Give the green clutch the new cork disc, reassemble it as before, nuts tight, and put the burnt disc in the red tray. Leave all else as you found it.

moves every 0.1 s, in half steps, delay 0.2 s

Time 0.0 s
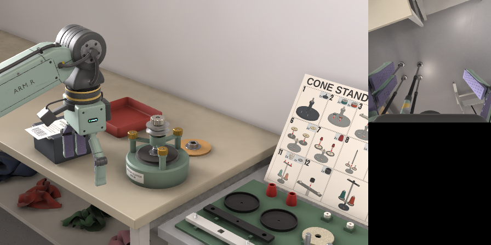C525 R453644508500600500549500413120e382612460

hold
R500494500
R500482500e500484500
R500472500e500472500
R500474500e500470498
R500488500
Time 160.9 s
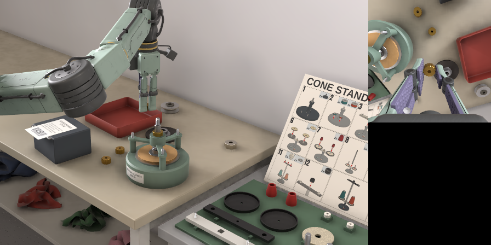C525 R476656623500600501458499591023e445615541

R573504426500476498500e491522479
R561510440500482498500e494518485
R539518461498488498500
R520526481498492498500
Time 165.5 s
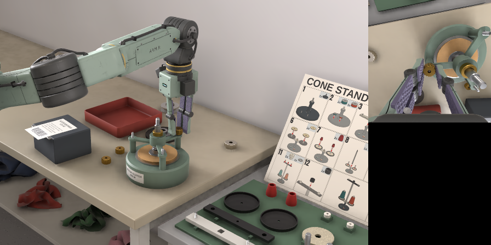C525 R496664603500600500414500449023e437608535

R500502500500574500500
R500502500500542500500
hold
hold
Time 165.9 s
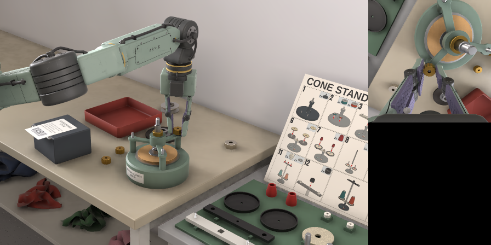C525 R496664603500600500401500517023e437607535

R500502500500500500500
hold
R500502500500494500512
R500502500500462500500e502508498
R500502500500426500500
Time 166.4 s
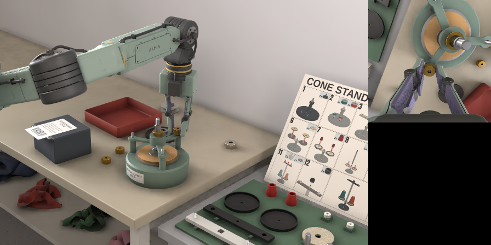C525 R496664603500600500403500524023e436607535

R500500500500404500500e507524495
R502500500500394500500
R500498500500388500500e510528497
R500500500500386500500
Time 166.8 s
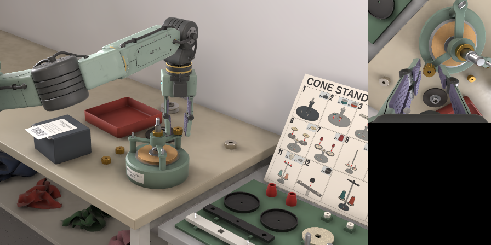C525 R496664603500600500402500479035e437610534

R500500500500386500500e508526497
R500500500500388500500
R500500500500388500500e508522501
R500500502500388500500
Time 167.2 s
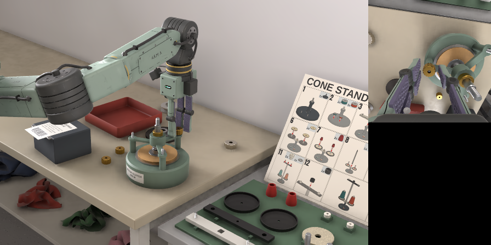C525 R496664603500600500450500414035e439617533

R500500500500390500500e502502502
R500500500500388500500e496488501
R500498498500388498500
R500498500500388498500e502506500
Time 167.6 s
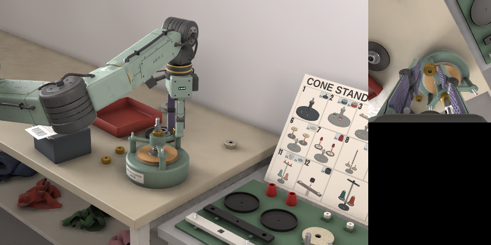C525 R496664603500600501530501404035e441620533

R500500500498386500500e498488502
R500500500498388500500e500494502
R500500500500386500500e504510501
R500500500500388500500e500500500
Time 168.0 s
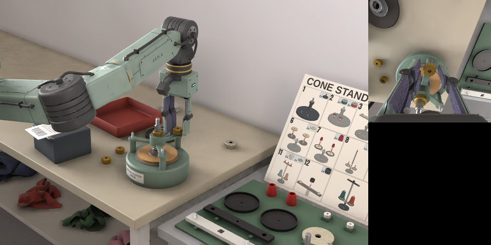C525 R496664603500600500585500448035e440619533

R500500500500390500500e496490499
R500498500500388500500e500500500
R500500500500390500500e502508500
R500500500500388500500e498492500
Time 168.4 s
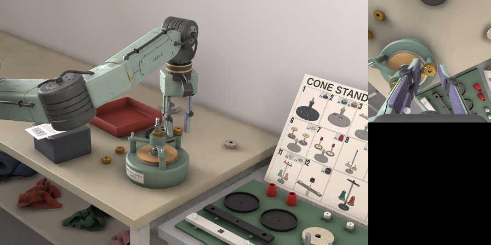C525 R496664603500600500592500538035e440619533

R500498500500388500500e498492500
R500498500500390500500
R500502500500404500500e504516499
R500500500500432500480e494484499
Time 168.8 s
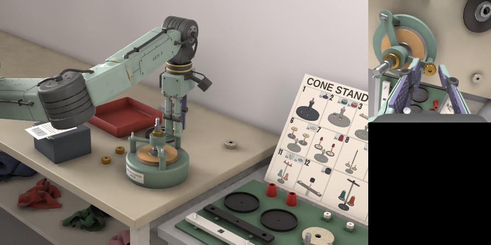C525 R496663603500600500535500594035e440619533

R500498500500498500500e490468499
R500498500500558500500e490468501
R500502500500594500500
R500500500500608500500e492474503
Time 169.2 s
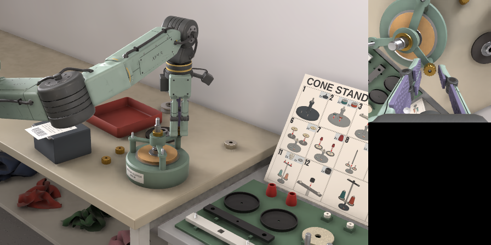C525 R496663603500600500493500600031e440617534

R500500500500614500500
R500500498500614500500e488468503
R500500498500614500500
R500500498500610500500e498498498
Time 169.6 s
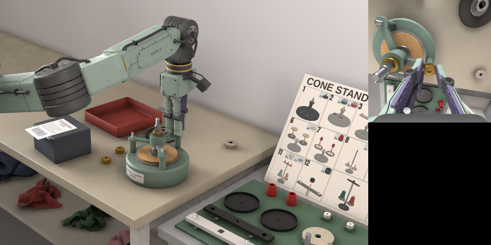C525 R496663603500600500562500578024e438612534

R500500498500612500500
R500500498500612500500e500500500
R500500498500610500500e500500500
R500500498500612500500
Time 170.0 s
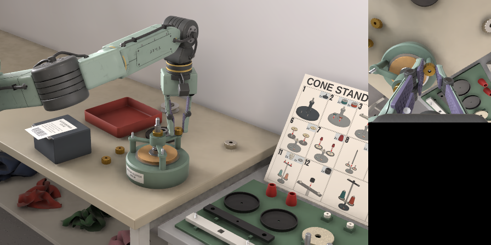C525 R496663603500600500600500506023e437609534

R500500498500614500500e500502498
R500500498500614500500
R498500498500614500500
R498500500500614500500e500504498
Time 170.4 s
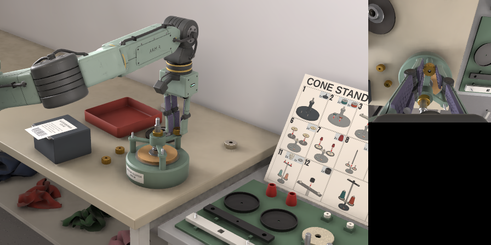C525 R496663603500600500573500431023e437609534

R498500500500610500500
R500500500500614502500e504512498
R500500500500612500500
R500500500500610500500
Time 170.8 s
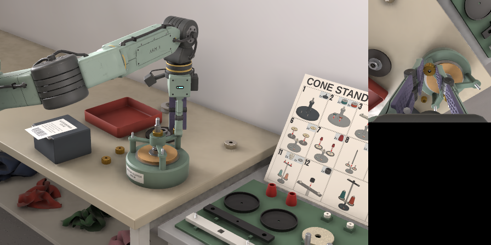C525 R496663603500600500497500400023e437609534

R500500500502610500500e500504498
R500500500502614500500
R500500500500612500500e500504498
R500500500500608500500e502504500
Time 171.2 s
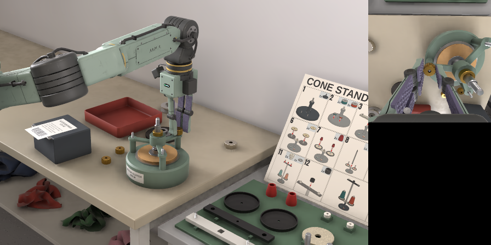C525 R496663603500600500425500434023e437609535

R500500500500592500500
R500500500500572500500
R500500500500542500500
R500500500500516500500
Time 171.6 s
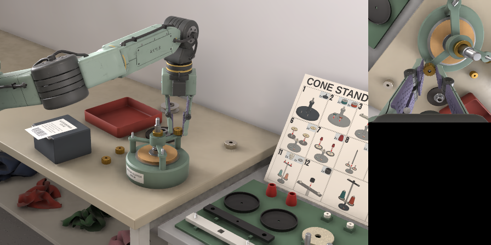C525 R496664603500600500400500505023e437609534

hold
hold
R500500500500462500512
R500500500500424500500e505520495
